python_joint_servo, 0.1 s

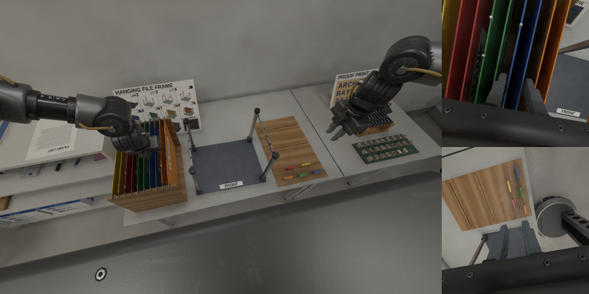R joints 103 75 -114 116 -78 -2 41, 385 -493 344, 0 0 -100, -100 1 0, 24. L joints 92 23 -125 111 -55 -30 -5, 512 187 255, 34 0 -94, 1 -100 0, 31. Torso joints 936. Base. Head -12 59. Camera 117 -15 858, 50 -11 -86, -21 -98 0
right.servo_j([1.804, 1.312, -1.998, 2.031, -1.363, -0.039, 0.713])
right.gripper.move(0.024)
left.servo_j([1.605, 0.397, -2.187, 1.945, -0.963, -0.525, -0.086])
left.gripper.move(0.031)
torso.move(0.936)
base.move(0.000, 0.000, 0.000)
head.move(-0.210, 1.032)

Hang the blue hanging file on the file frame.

right.servo_j([1.803, 1.312, -1.999, 2.030, -1.362, -0.039, 0.711])
left.servo_j([1.582, 0.408, -2.156, 1.938, -0.984, -0.537, -0.100])
